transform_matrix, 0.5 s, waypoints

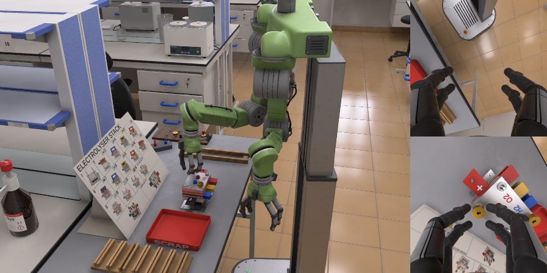R 385 30 121, 6 4 -100, -55 84 0, 27, tips 19 -21 147, 18 21 147, -18 21 147, -18 -20 147. L 113 347 131, 0 0 -100, -83 56 0, 93, tips 18 54 147, 18 -54 147, -18 -55 146, -18 55 147. Base. Camera 180 1517 1076, 8 -88 -48, -100 -8 -4
right matrix: -0.833 -0.550 0.057 0.385 -0.549 0.835 0.038 0.030 -0.068 0.000 -0.998 0.121; gripper: 0.027; thumb: 0.019 -0.021 0.147; index: 0.018 0.021 0.147; middle: -0.018 0.021 0.147; ring: -0.018 -0.020 0.147
left matrix: -0.558 -0.830 -0.001 0.113 -0.830 0.558 -0.001 0.347 0.001 0.000 -1.000 0.131; gripper: 0.093; thumb: 0.018 0.054 0.147; index: 0.018 -0.054 0.147; middle: -0.018 -0.055 0.146; ring: -0.018 0.055 0.147
base: 0.000 0.000 0.000

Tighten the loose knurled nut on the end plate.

right matrix: 0.210 -0.978 -0.016 0.375 -0.975 -0.211 0.067 0.034 -0.069 0.001 -0.998 0.122; gripper: 0.026; thumb: 0.019 -0.022 0.146
left matrix: -0.558 -0.830 -0.001 0.113 -0.830 0.558 0.000 0.347 0.001 0.001 -1.000 0.131; index: 0.018 -0.055 0.147; ring: -0.018 0.055 0.146
